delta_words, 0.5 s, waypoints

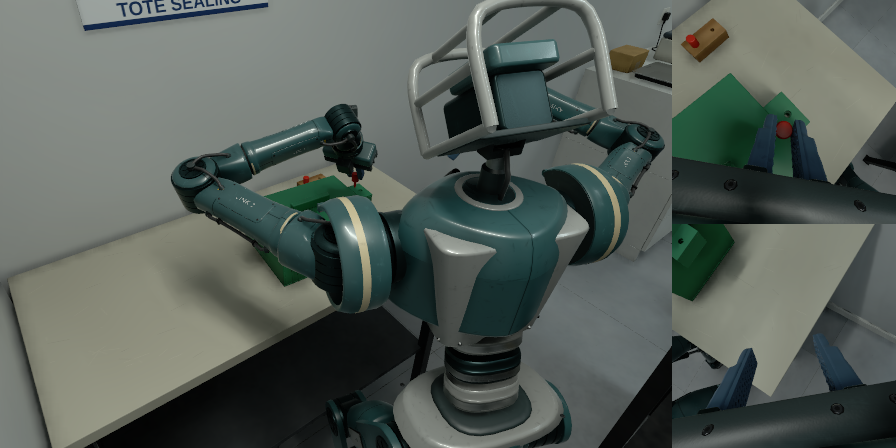R 323 565 1088, -50 86 8, 18 1 98, 60. L 63 571 964, 19 84 51, 93 2 -38, 16. Base. Camera 763, 2 60 80, 100 -3 0

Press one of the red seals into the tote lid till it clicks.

R right 0 L right 3 down 5 near 9 tipaway 0 close 16 B500500500
